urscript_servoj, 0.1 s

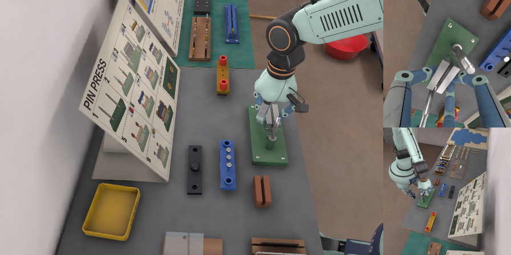R joints 22 10 111 5 49 -45, 383 -155 84, -1 0 -100, 94 34 -1, 23, tips 0 -31 146, 7 12 141, -6 12 141. Torso joints 155. Base. Camera 356 408 689, 25 -58 -78, -92 -39 0
servoj([0.3797, 0.1768, 1.9422, 0.0952, 0.8484, -0.7821])
rq_move(214)
set_thumb([0.000, -0.031, 0.146])
set_index([0.007, 0.012, 0.141])
set_middle([-0.006, 0.012, 0.141])
set_torso([0.155])
set_base([0.000, 0.000, 0.0000])

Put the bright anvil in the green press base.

servoj([0.3758, 0.2010, 1.9641, 0.0978, 0.8001, -0.7836])
rq_move(241)
set_thumb([0.000, 0.013, 0.118])
set_index([0.002, -0.017, 0.129])
set_middle([-0.001, -0.018, 0.128])
